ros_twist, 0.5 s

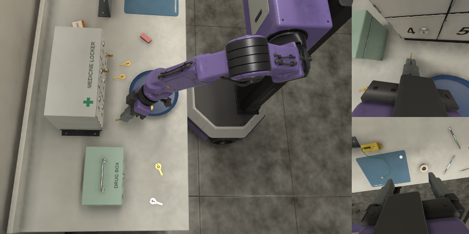R 507 -428 236, 0 0 -100, 0 -100 0, 94. L 560 335 40, 55 28 -79, -2 -94 -35, 1. Camera 503 653 1090, -11 -29 -95, -99 3 10

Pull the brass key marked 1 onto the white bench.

right_twist: {linear: {x: 0.000, y: 0.000, z: 0.000}, angular: {x: 0.00, y: 0.00, z: 0.00}}
right_gripper: {position: 0.094}
left_twist: {linear: {x: 0.001, y: 0.003, z: -0.020}, angular: {x: 0.03, y: 0.03, z: 0.00}}
left_gripper: {position: 0.000}
